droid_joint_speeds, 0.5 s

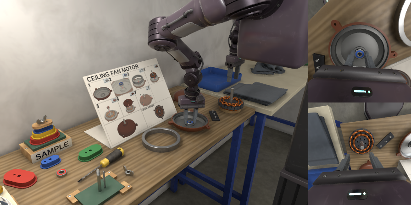R joints 97 78 -124 115 -65 -10 124, 361 -362 166, 1 0 -100, 0 100 0, 61. L joints 67 -3 -114 68 -61 -14 126, 390 -59 24, 0 0 -100, 59 80 0, 31. Torso joints 923. Base. Camera -215 796 577, 64 -65 -41, -71 -70 1

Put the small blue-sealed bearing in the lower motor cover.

[0.00, 0.00, 0.00, 0.00, 0.00, 0.00, 0.00, 0.45, 0.01, 0.00, 0.01, 0.01, -0.01, 0.00, 0.01, 0.59, 0.001, 0.000, 0.000, 0.000]
